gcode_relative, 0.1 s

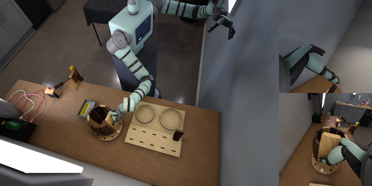R 254 -622 250, 16 -56 -82, -98 -4 -17, 8, tips 13 27 104, 18 46 105, 4 48 106. L 540 -20 603, -4 -98 -22, -99 7 -15, 81, tips 13 10 103, 18 -89 104, 3 -89 105. Base. Camera 581 -717 1115, -31 37 -88, 82 57 -5

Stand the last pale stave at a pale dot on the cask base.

T1 G91 G1 X-1.0 Y-0.1 Z-6.3 A-0.1 B0.3 C-0.8 S0.0
